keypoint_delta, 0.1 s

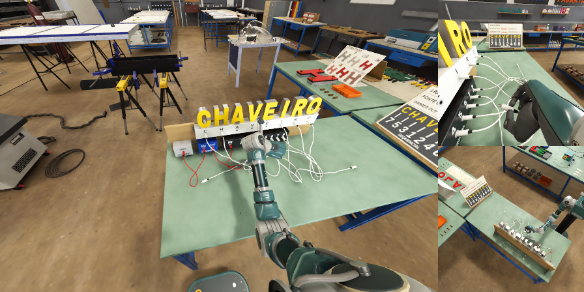R 279 541 504, 21 80 56, 97 -9 -23, 2, tips 18 34 107, 19 56 108, 7 45 64, -10 42 57, -21 41 52. Base. Head -11 46. Camera 667, 0 72 70, 100 0 0

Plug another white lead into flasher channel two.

R475513516485500502477500509t500507496i501493496m500500500r500501499l500501499 E500500
